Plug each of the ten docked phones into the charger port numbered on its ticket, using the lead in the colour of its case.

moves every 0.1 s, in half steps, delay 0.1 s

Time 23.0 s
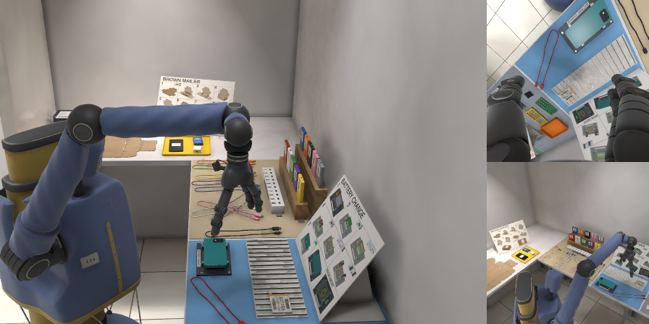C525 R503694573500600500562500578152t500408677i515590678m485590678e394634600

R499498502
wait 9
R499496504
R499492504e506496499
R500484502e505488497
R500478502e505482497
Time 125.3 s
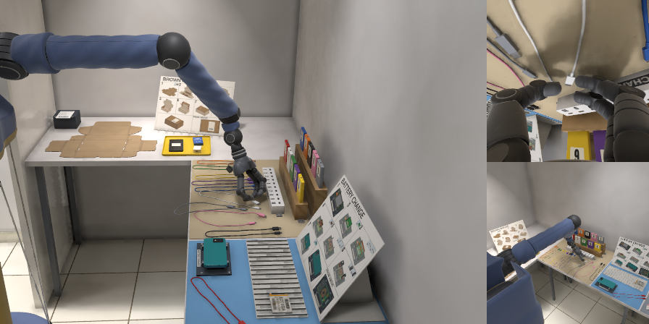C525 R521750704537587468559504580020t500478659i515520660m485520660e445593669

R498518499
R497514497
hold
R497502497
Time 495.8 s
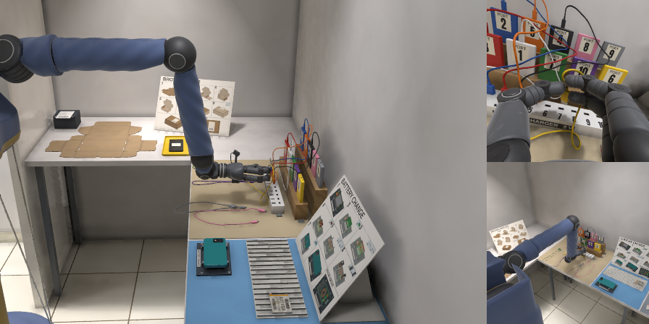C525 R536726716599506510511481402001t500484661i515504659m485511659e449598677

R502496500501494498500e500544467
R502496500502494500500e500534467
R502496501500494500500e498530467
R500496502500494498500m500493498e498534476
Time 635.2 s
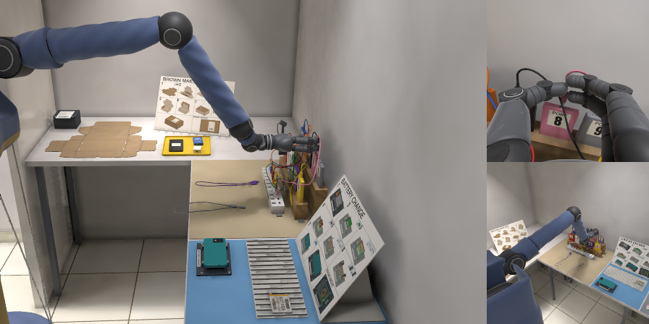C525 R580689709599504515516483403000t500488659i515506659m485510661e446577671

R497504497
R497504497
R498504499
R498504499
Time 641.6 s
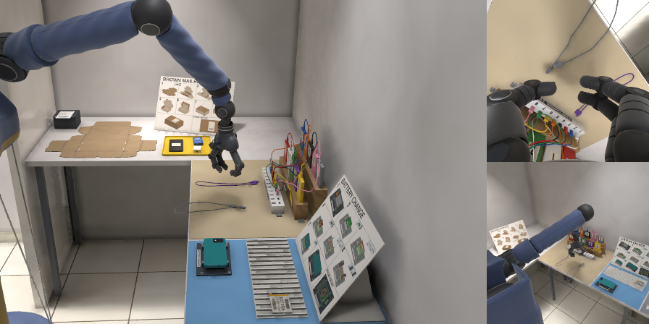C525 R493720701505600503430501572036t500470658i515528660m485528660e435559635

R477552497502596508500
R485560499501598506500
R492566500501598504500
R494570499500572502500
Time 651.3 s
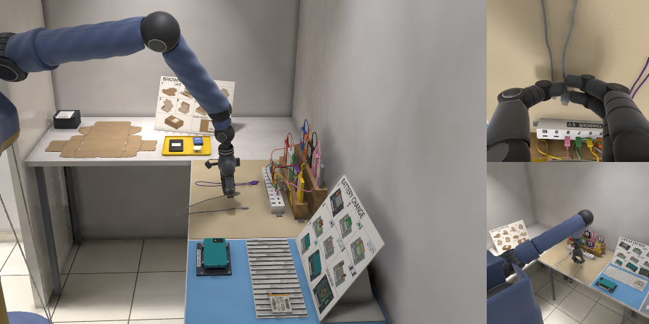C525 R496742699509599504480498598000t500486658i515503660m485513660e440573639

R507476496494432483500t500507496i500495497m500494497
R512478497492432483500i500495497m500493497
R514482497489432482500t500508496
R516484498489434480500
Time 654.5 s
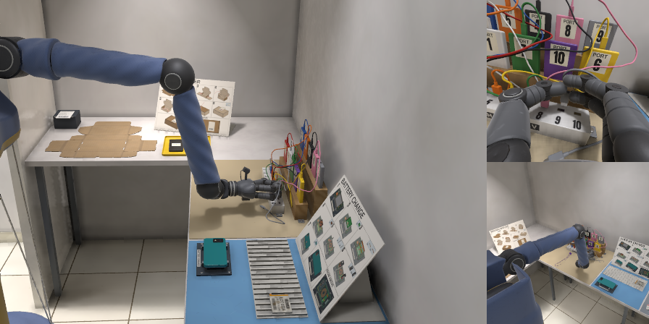C525 R545733698598505521522490403000t500487659i515501659m485512660e448612663

Rt500505497i500497499m500495498
Rt500504497i500499499m500496498
hold
R496498501
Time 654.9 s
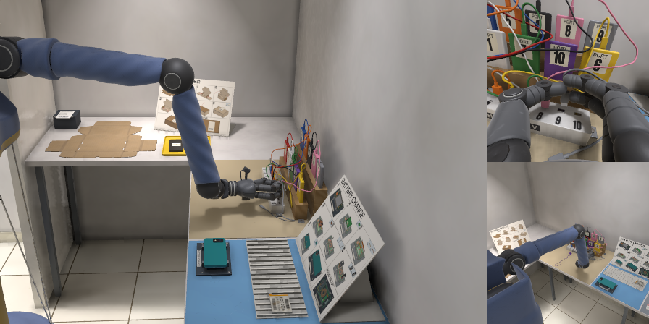C525 R546733698598505521522490403000t500487659i515502660m485512660e448612663

R496498501
R496498501
hold
hold
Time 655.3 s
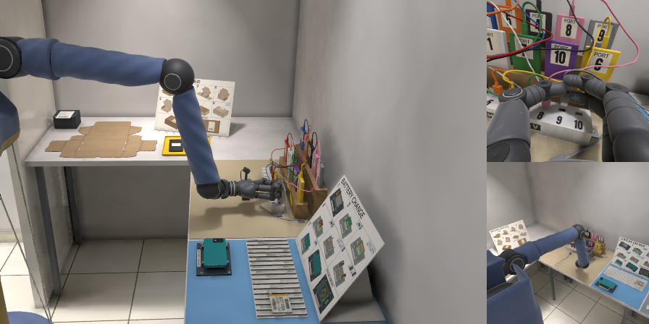C525 R546734699598505522522490403000t500487659i515502660m485512660e448613663

hold
R495500497504496499500
R493504498508492498500
R493506496509490496500i500498498m500495498
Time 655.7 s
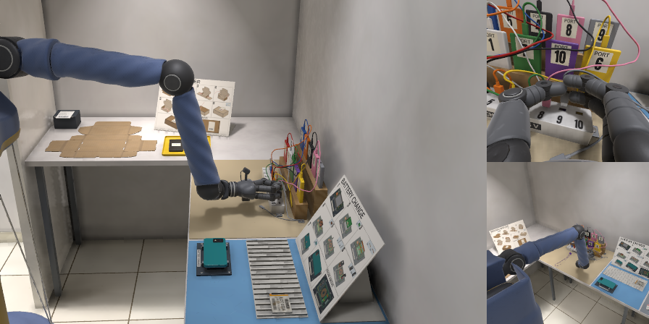C525 R545734698597505523524492403000t500487659i515502660m485512660e448614662

R493506496507492496500t500504498i500498499
R495506497t500505497
R498504499t500504497m500496498
R498504500
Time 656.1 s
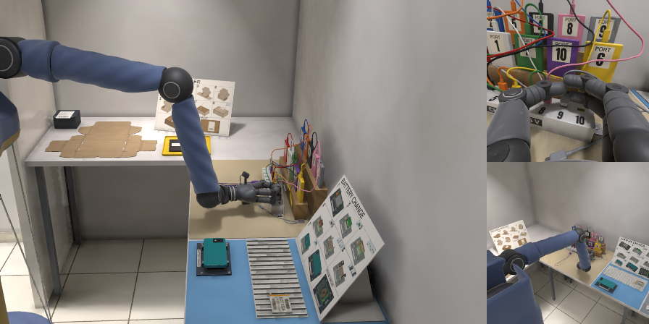C525 R545736698596503528528496404000t500487659i515502660m485512660e448620661

R496504501
R496506499
R495508497t500505497i500497498m500495498
R495510497t500506497m500494498
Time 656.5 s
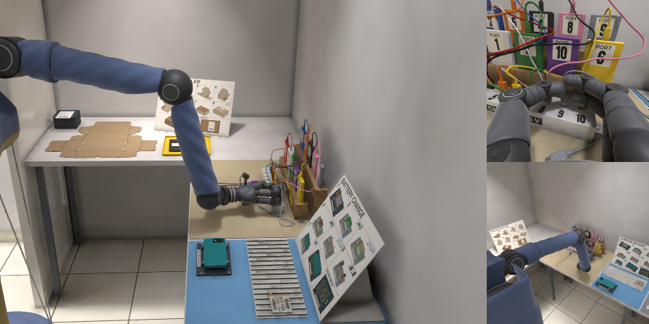C525 R545737698596502528528496404000t500487659i515502660m485512660e447622661

R495512497t500507496i500496497m500494497
R495516497m500493497
R495518497t500508495i500495497
R496516499
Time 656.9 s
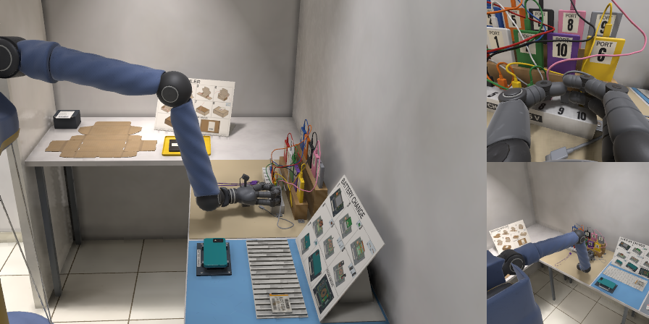C525 R545739698596502528528496404000t500487659i515501659m485512661e447623661

R498498499500500500500
Ri500496497
hold
hold
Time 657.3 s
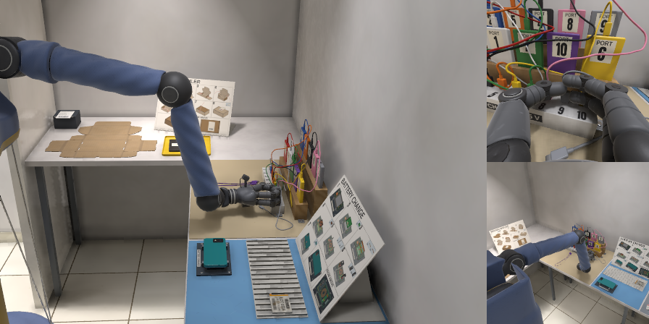C525 R545739698596502528528497404000t500487659i515501659m485512661e447623661

hold
hold
hold
R498496499
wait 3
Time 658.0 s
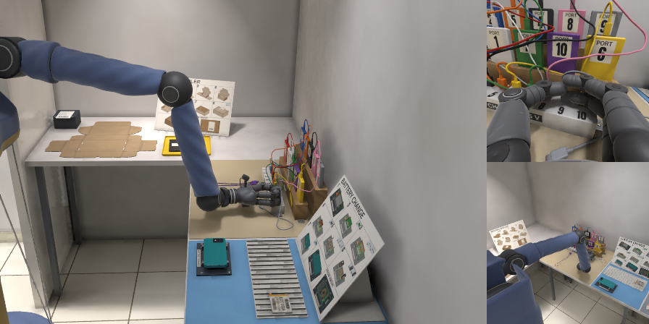C525 R545739698596502528528496404000t500487659i515501659m485512661e447623661

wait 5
Rt500507495i500497497
Rt500499498i500508500m500502498
Rt500486500i500522501m500512499
R496496499t500480501i500527501m500519500
Rt500481502m500518501
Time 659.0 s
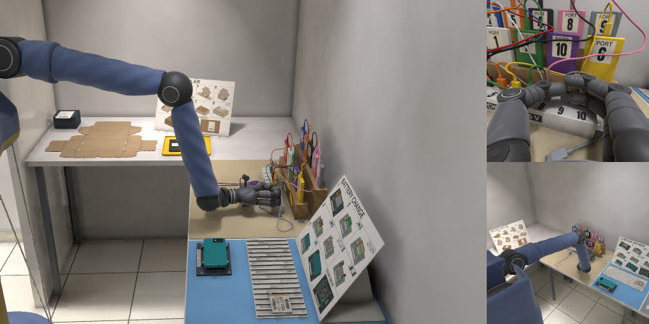C525 R545739698596502528528496404006t500483658i515509659m485515659e447623661

Ri500515500
Rm500505500
Ri500506500
Rt500500499
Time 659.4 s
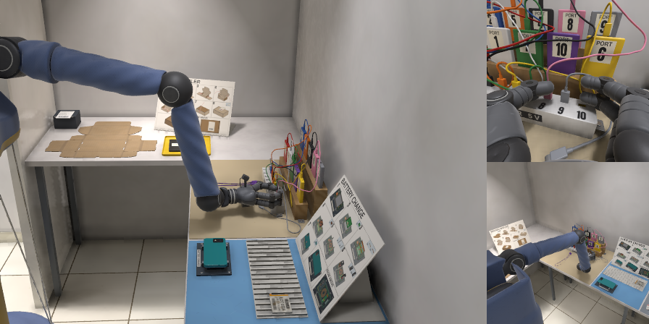C525 R545739698596502528528496404045t500465660i515531660m485533660e447623661

Ri500501500
hold
hold
R493496498t500500499
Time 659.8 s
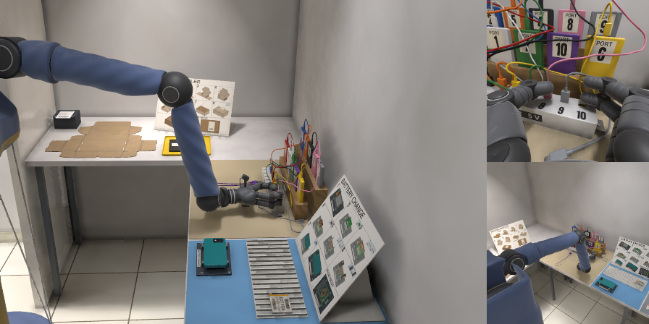C525 R545739698596502528528496404046t500465659i515534660m485533660e447623661

R482496494
R469494491
R456490490
R452486489499502502500
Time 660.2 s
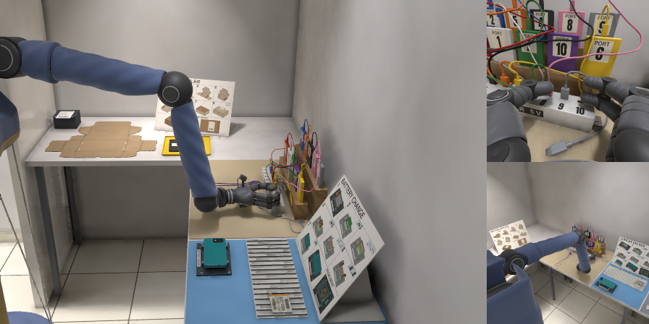C525 R542739697596502528528496404046t500465658i515534660m485533660e447623660

R454480490496502515500
R459474493493502529500
R460470495490504535500
R466472496490506535500
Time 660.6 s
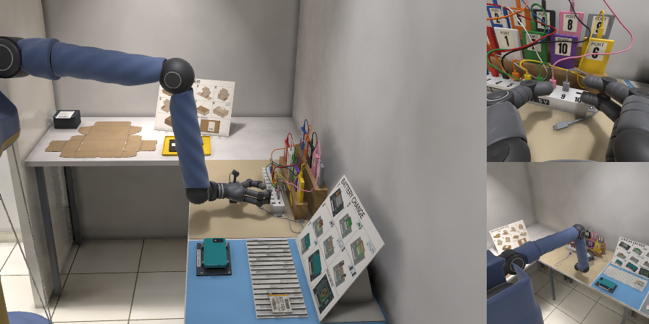C525 R533736695596514526527496404046t500465658i515534660m485533660e449608663

R476472495491506537500
R484474494491506539500
R486474493491506539500
R486474495489506540500
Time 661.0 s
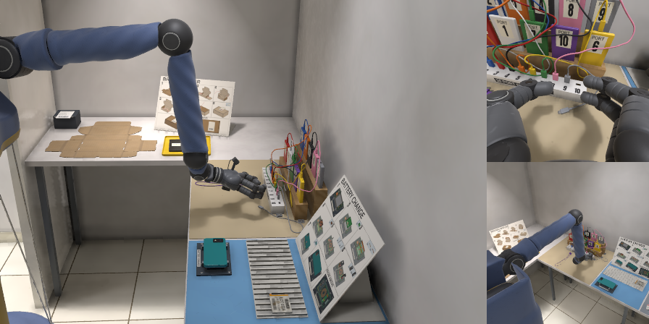C525 R527731695590539521525496403046t500465658i515534660m485533660e447579667

R485470497488508542500e476410502
R483462498488510550500e470404505
R481456496487512559500
R482458494486514563500
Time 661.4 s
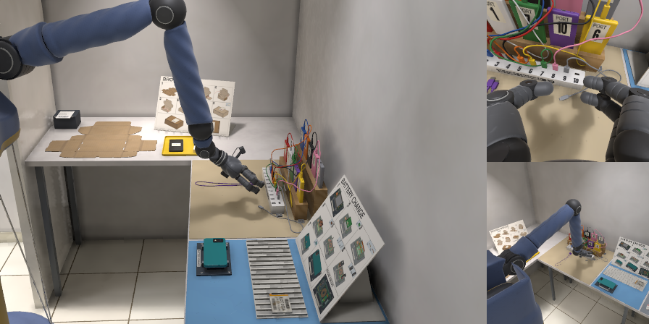C525 R524727694575565513522495402046t500465658i515534660m485533660e441558668

R495484487488518562500
R509512479488522561500e512532483
R519534477491524556500e527574477
R523560486495526540500e537604493
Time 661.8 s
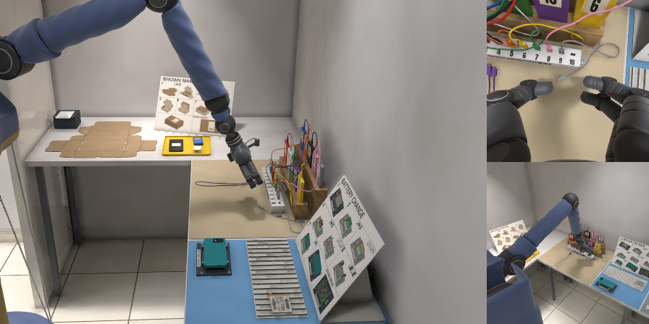C525 R521725691541591499512493401046t500465658i515534660m485533660e438550666

R523582494497524523500
R519578502498514511500
R514558499
R506526499
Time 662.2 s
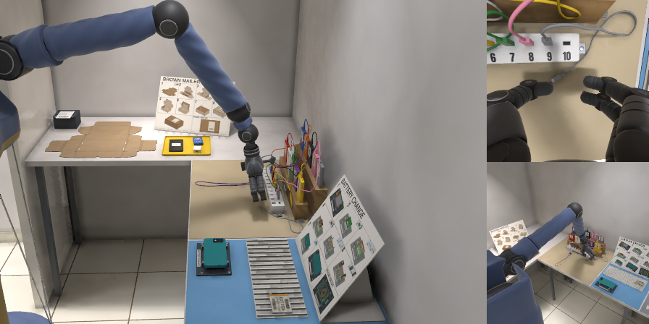C525 R526742690520598492498493400046t500465658i515534660m485533660e444569666

hold
R498494499
hold
hold
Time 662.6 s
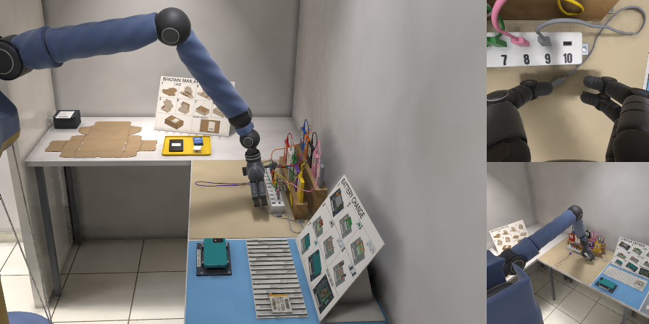C525 R527746690521598492498492400046t500465658i515534660m485533660e445573666

hold
R500498498
hold
hold
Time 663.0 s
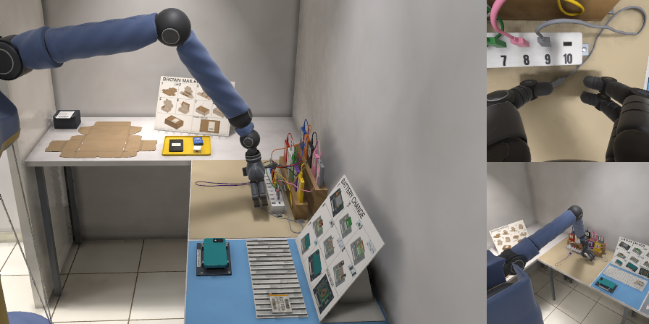C525 R528746690521598492498492400046t500465658i515534660m485533660e445574666

R500498498
R507506496502502500500
R516518496
R512528497502502500500
R505528497
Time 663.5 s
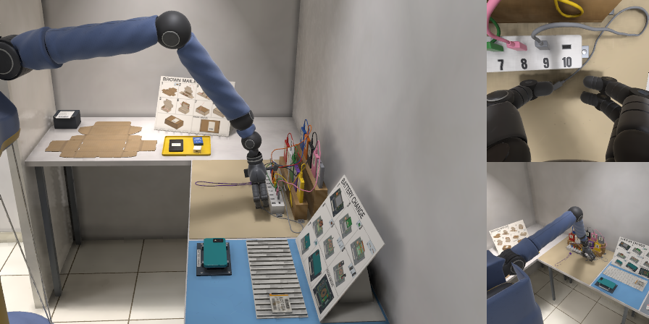C525 R529747689520598493497493400046t500465658i515534660m485533660e446577666

R500516498500502498500
hold
hold
R498494499502500500500
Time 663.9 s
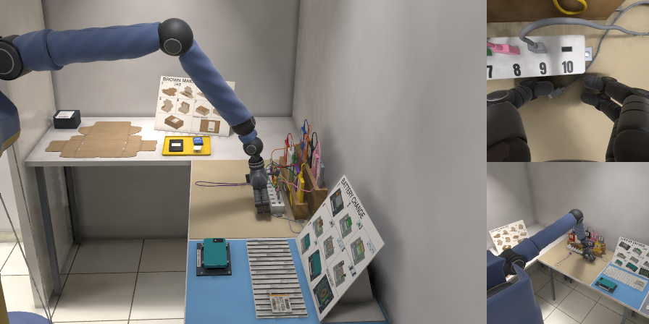C525 R531753689521598492496493400046t500465658i515534660m485533660e447581666

R498496499
hold
hold
hold
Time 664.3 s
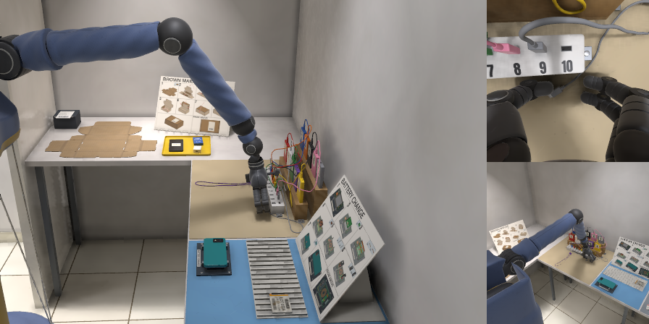C525 R531753689521598493496494400046t500465658i515534660m485533660e447581666

R498494499
hold
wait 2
R498498499
R498502499
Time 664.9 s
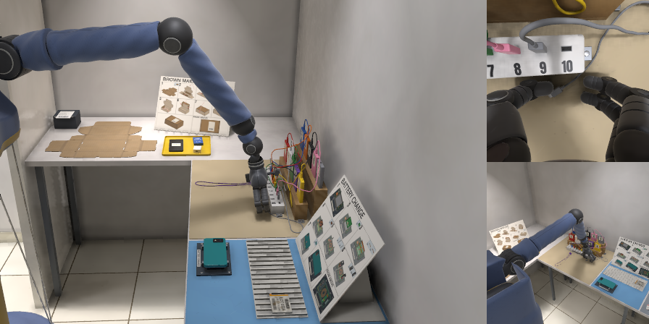C525 R531752689521598493496494400046t500465658i515534660m485533660e447581666

R497504497
R497504497
R498502499
R496502499
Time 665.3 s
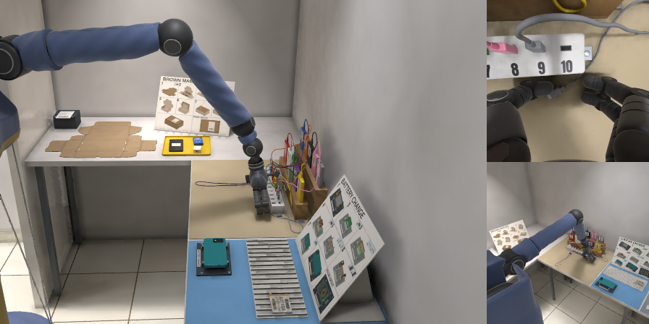C525 R531754689521598493496494400046t500465658i515534660m485533660e447582666

R496500499
hold
hold
R486498493502506501500
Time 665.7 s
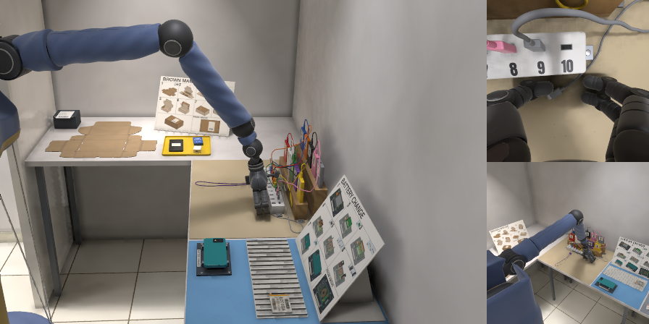C525 R530755689521598493496494400046t500465658i515534660m485533660e447582666

R476498485503514505500
R471498484506522507500
R472500486508526508500
R472500486509530510500
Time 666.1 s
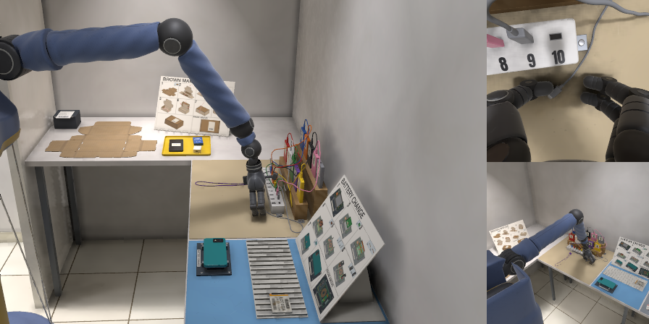C525 R527755687517598493486496401046t500465658i515534660m485533660e447581666

R471500484509532512500m500501501
R474500486509532512500m500502501
R474498486507530511500
R473498484507530511500
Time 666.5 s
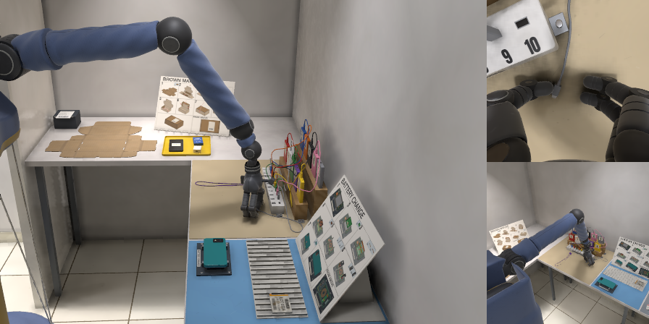C525 R521755685508600497464500407046t500465658i515534660m485532659e446580664

R476496487507530511500m500503501
R488496495504518507500m500502501
R499496504501506504500
R501498506m500499500
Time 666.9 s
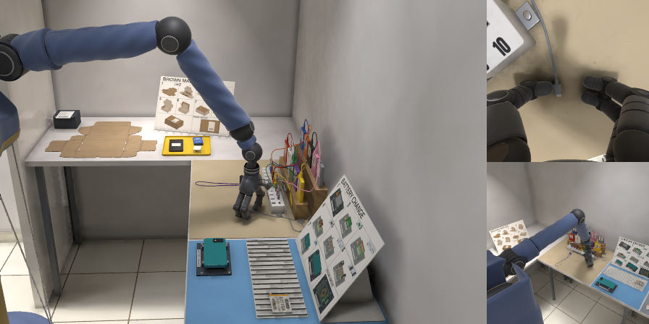C525 R517755682501600500446500416047t500465658i515534660m485535660e446580662

hold
hold
hold
R504496499502494500500t500507500i500492500m500492500
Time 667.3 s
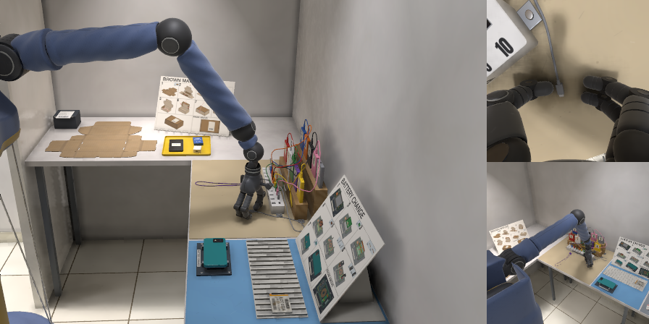C525 R517755683500600499446499416047t500465658i515534660m485534660e446581662

R515494503501482498500t500511500i500488500m500488500
R521494503500474498500t500512500i500488500m500488500
R522494505500472500500t500507500i500494500m500497500
R517496502502480500500t500499499i500500499m500500499
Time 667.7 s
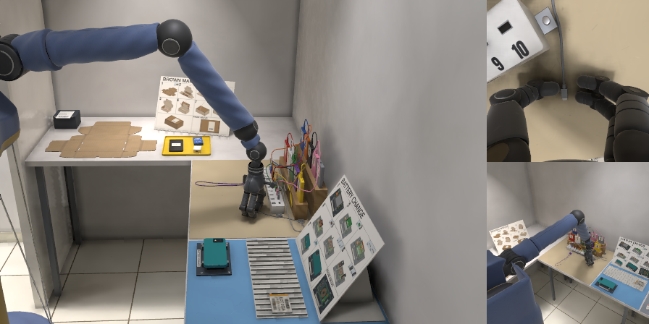C525 R521755684500600500458500409024t500476658i515522660m485523660e447582663

R507498502t500497500i500497500m500496500
R500498498500498498500t500501500i500496500
Rt500504501
Rt500505500
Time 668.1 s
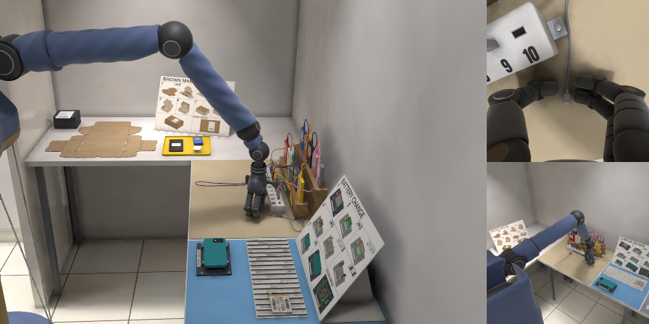C525 R523755685500600500465500406021t500476658i515519660m485519660e447583664

R498498499t500502499m500498499
Rt500504498i500496499m500496498
Rt500500499i500499500m500499500
Rt500502499i500498499m500498499
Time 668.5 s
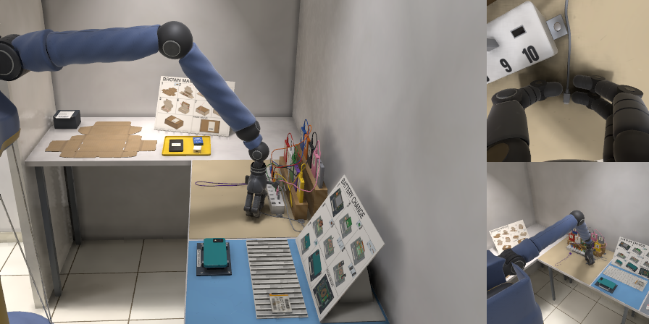C525 R523755685501600500464500407014t500480657i515516659m485516659e447583664

Rt500500501i500502501m500502501
R498498499
R498500499
R498500499t500500501
R498496499
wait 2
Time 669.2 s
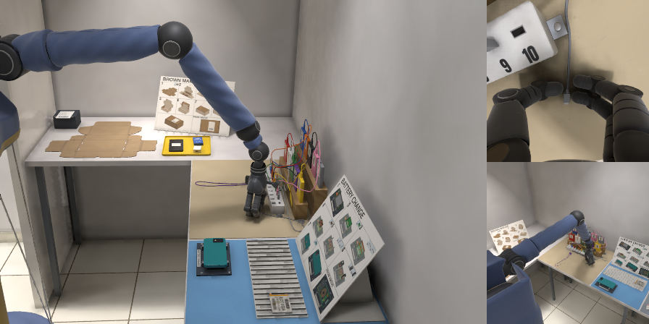C525 R523756685501600500464500407015t500481659i515518660m485518660e447583664

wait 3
R496496499
R494494499500502502500
hold
R495500497500502500500
R495504497
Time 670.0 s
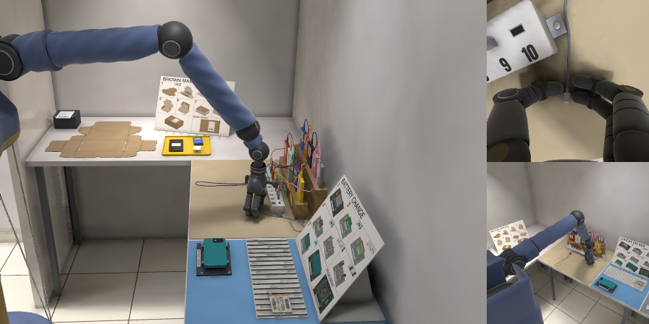C525 R522755685500600500464500407015t500481659i515518660m485518660e447583664

R498504499
hold
hold
R498502499t500505500i500496500m500496500
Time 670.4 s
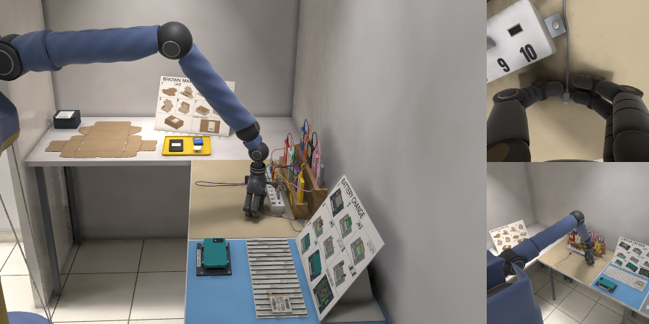C525 R522756685500600500463500407015t500481658i515518660m485518660e447584664

hold
R498500499i500496500m500496500
Rt500503501i500496501m500496501
Rt500503501i500496501m500496501
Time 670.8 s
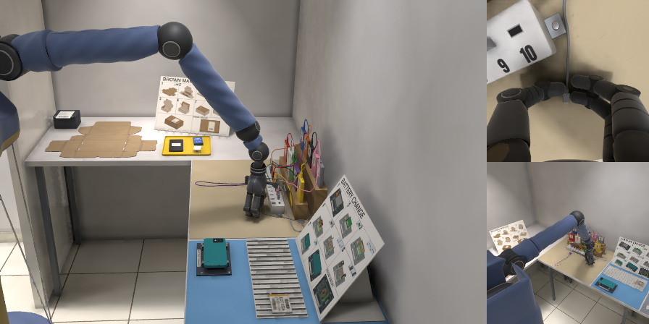C525 R523756685500600500463500407006t500485658i515514659m485514659e447584664

Rt500498501i500496501m500501501
R496500499t500497500i500495500
Ri500495500m500502500
Ri500495500
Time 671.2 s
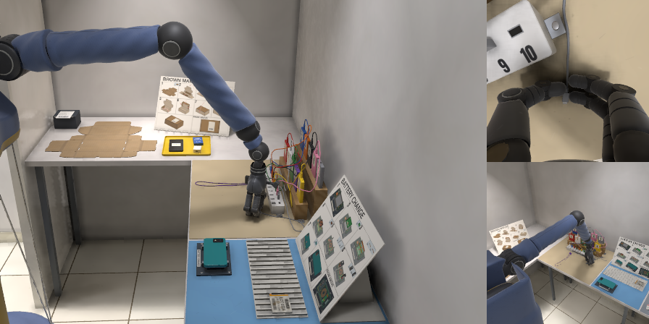C525 R522756684500600500463500407004t500485659i515509660m485513660e447584664

R496498499i500495500
Rt500502500i500500499m500499500
Rt500505498i500499499m500497499
Rt500507497i500498498m500495498
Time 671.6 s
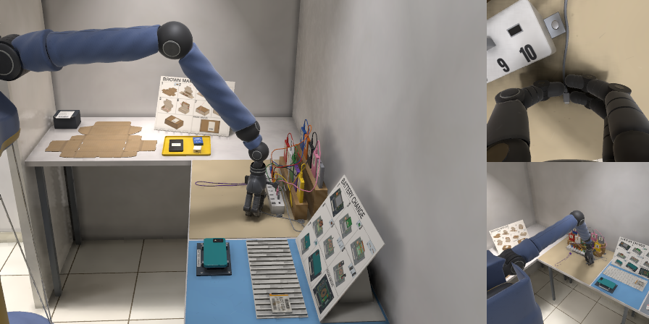C525 R522756684500600500463500407003t500484658i515505660m485514660e447583664

R498500499i500496498m500495498
hold
Rt500505498
hold
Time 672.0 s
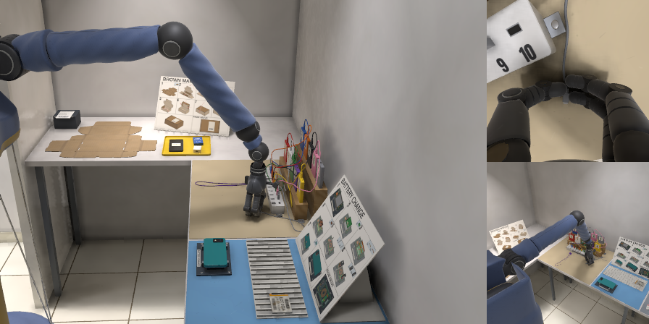C525 R522756684500600500463500407000t500487658i515505659m485512659e447584664

hold
R498486499t500505497i500496498m500495498
R498474499t500506497m500494498
R498460499t500505497m500495498
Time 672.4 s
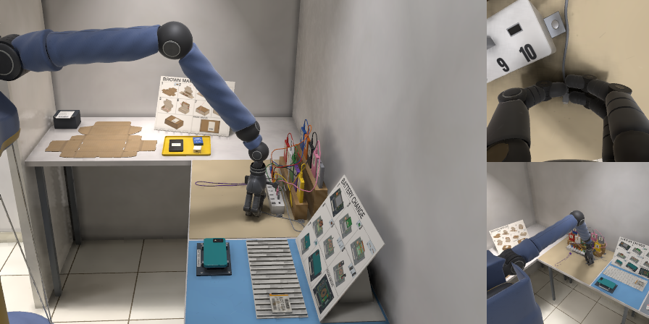C525 R522755685500600500463500407000t500487658i515505659m485512659e447583664

R498446499501496498500t500503499i500498499m500497499
R500422500504486491500t500502499
R506402499504476483500
R519388495505468470500i500498499m500497499
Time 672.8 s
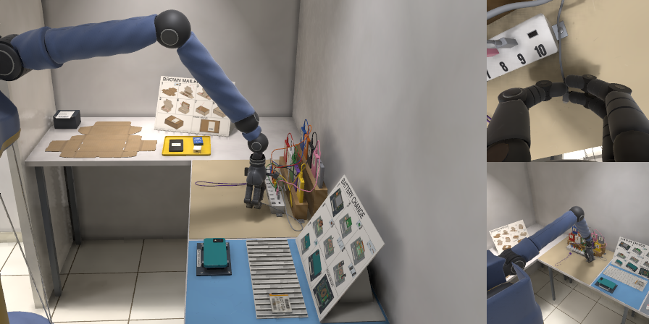C525 R523744685503600501467502405000t500487658i515505659m485512659e445572663

R532384496507462459500t500504498i500497499
R545388497506458449500m500496499
R557396498504460439500t500505497i500496498m500495498e472444480
R567408498504466431500t500506497
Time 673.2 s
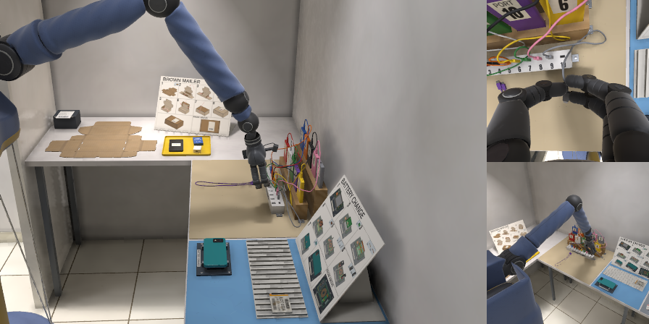C525 R530720685530595510497511401000t500487658i515505659m485512660e437548662

R576418498504470425500t500507496i500495497m500494497
R580426499505476420500
R584434500507482418500
R591440501508488416500
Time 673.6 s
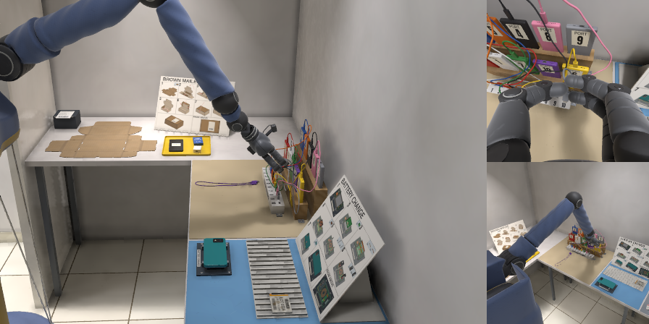C525 R548701686571567524525507404000t500488658i515504659m485512660e434544658

R595446500509494420500
R597464501507498437500
R594484504506498455500
R577498504504500474500t500506497
